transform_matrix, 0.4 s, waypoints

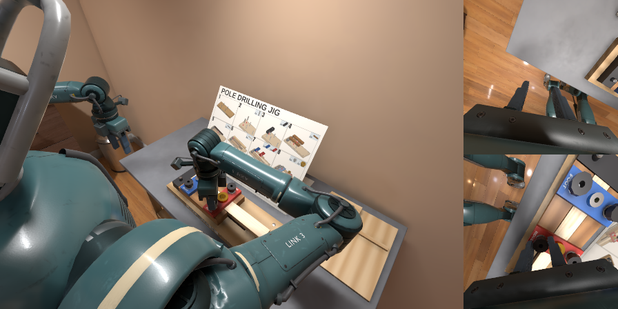R 350 -68 91, 0 0 -100, 88 48 0, 28. L 364 305 143, -1 0 -100, 1 -100 0, 47. Base. Camera 35 -318 618, 65 37 -66, 48 -88 -2
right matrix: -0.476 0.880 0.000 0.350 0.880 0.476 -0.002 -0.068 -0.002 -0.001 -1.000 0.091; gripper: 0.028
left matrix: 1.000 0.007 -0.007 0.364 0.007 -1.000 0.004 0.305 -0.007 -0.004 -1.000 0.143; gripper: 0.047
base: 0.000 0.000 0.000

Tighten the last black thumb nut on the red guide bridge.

right matrix: -0.215 0.977 0.007 0.351 0.977 0.215 0.003 -0.067 0.001 0.008 -1.000 0.092; gripper: 0.000
left matrix: 1.000 0.007 -0.007 0.364 0.007 -1.000 0.004 0.305 -0.007 -0.004 -1.000 0.142
